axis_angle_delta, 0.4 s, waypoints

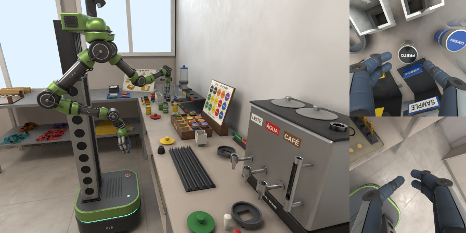R 175 -303 741, 14 -61 -78, -50 -72 48, 12, tips 0 -15 146, 12 14 147, -12 14 147. L 624 604 896, 0 0 -100, 39 92 0, 61, tips 0 40 145, 12 -38 146, -12 -39 147. Base. Camera 202 -1442 1358, 22 92 -34, 97 -23 0

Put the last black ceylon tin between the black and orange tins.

right gripper: 1.2; thumb: 0.0 0.0 0.0; index: 0.0 -0.1 0.0; middle: 0.0 0.0 0.0
left position: -0.1 0.2 -4.0; rotation: 0.51 -0.80 0.32 0.2; gripper: 6.2; thumb: 0.0 0.0 0.0; index: 0.0 -0.1 0.0; middle: 0.0 0.0 0.0
base: 0.0 0.0 0.0
